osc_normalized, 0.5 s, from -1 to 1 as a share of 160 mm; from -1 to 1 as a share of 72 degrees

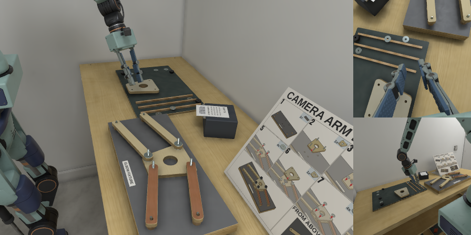R 501 28 124, 22 -41 -89, -88 -48 0, 30. Base. Camera 302 -897 541, 33 78 -53, 93 -36 5

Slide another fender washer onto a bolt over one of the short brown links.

[0.104, 0.733, -0.002, -0.050, -0.033, 0.121, 0.56, 0.000, 0.000, 0.000]
